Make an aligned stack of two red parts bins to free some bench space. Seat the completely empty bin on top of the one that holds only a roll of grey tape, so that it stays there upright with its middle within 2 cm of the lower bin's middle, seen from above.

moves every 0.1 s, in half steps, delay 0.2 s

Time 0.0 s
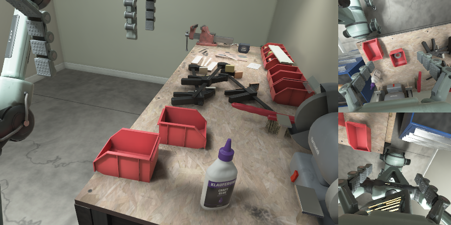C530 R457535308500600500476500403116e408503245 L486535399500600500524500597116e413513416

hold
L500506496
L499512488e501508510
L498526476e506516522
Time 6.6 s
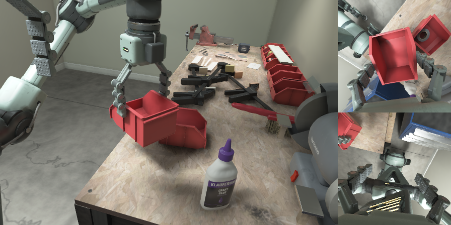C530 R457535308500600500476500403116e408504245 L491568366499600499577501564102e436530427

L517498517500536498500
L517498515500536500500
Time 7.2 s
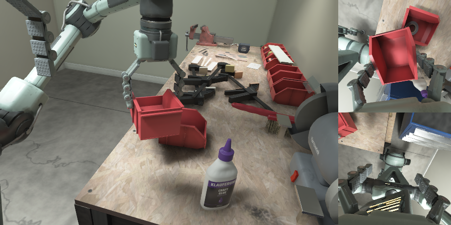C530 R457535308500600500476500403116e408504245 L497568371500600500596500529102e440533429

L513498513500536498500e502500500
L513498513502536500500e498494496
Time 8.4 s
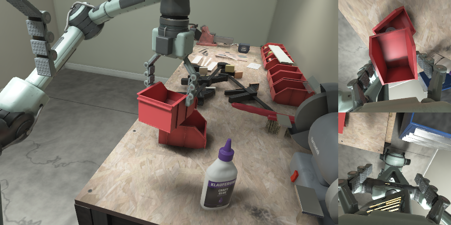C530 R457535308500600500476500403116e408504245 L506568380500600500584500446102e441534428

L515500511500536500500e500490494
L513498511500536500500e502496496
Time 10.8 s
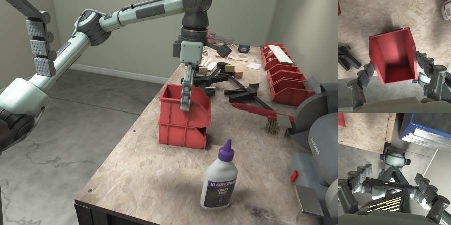C530 R457535308500600500476500403116e408503245 L518575391500600499485499401102e446539429

L498502504
L498504502
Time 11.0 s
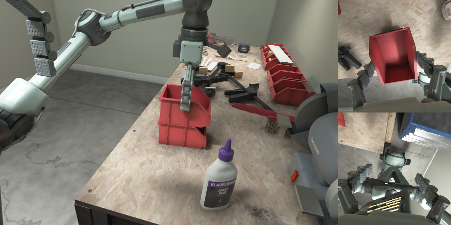C530 R457535308500600500476500403116e408503245 L518575391500600499485499401102e446539429

hold
hold
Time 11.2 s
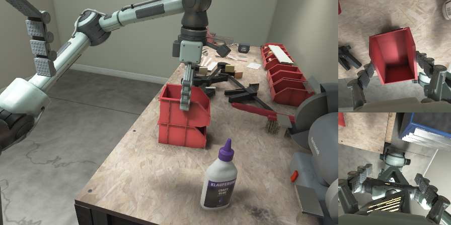C530 R457535308500600500476500403116e408503245 L518575391500600499485499401102e446539430

L500506502
hold
hold
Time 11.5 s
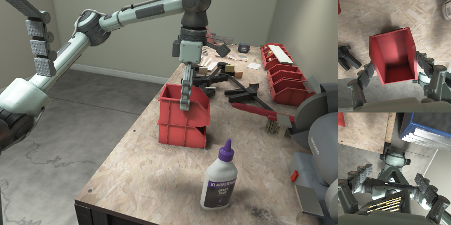C530 R457535308500600500476500403116e408503245 L518575392500600499485499401102e446539430

L500500500500500500500
hold
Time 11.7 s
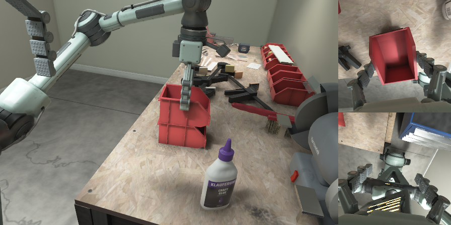C530 R457535308500600500476500403116e408503245 L518575392500600499485499401102e446539430

hold
hold
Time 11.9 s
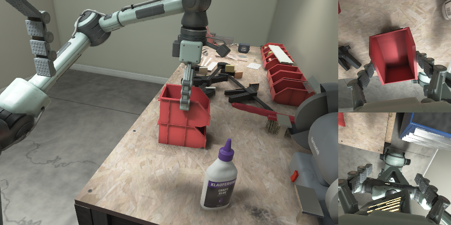C530 R457536308500600500476500403116e408503245 L518575392500600498485498401102e446539430

L500500500500500500514
hold
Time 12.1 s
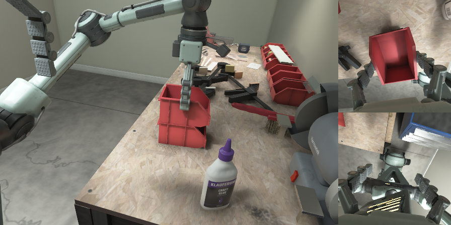C530 R457535308500600500476500403116e408503245 L518575392500600498485498401102e446539430

hold
hold
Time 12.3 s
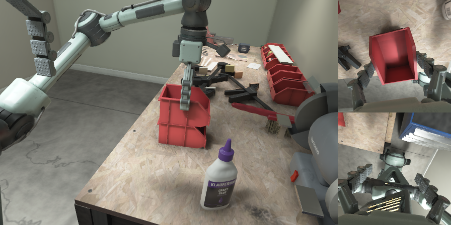C530 R457535308500600500476500403116e408503245 L518575392500600498485498401102e446539430

hold
hold
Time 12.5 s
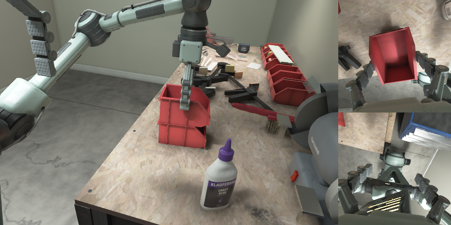C530 R457535308500600500476500403116e408503245 L518575392500600498485498401114e446539430

L500496500502500500500
L500488500
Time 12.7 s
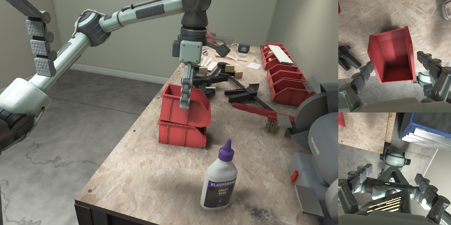C530 R457535308500600500476500403116e408503245 L518575392500600498485498401116e446539430

L496474498
L484454497
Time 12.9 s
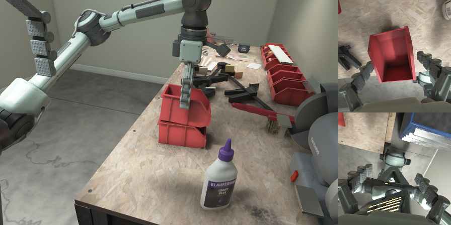C530 R457535308500600500476500403116e408503245 L518574392500600499485499401116e446539430

L463442493
L433446485
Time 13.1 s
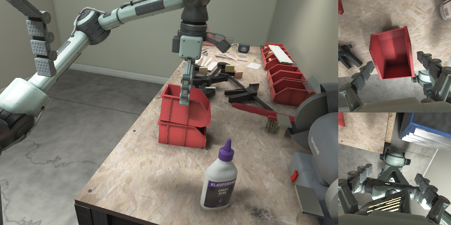C530 R457535308500600500476500403116e408503245 L516569391500600499485499401116e445537428

L414458480
L419468484e451486513
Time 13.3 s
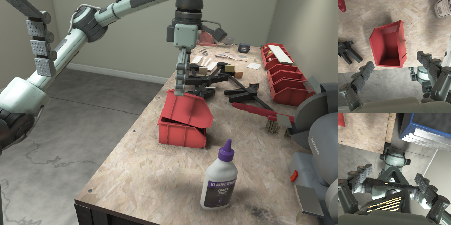C530 R457535308500600500476500403116e408503245 L512564390500600499485499401116e444536428

L435478487e458484507
L455486489
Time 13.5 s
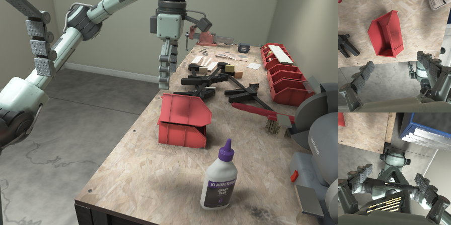C530 R457535308500600500476500403116e408503245 L500559388501600499485499401116e436534431

L474492494
L490498499500500502500
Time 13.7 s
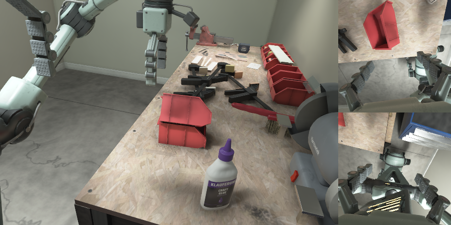C530 R457535308500600500476500403116e408503245 L495557386501600499485500401116e433534432

L498500500
hold
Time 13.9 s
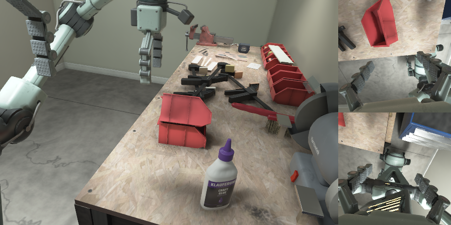C530 R457535308500600500476500403116e408503245 L493557386500600499485499401116e433534432

hold
L506504504498500500500
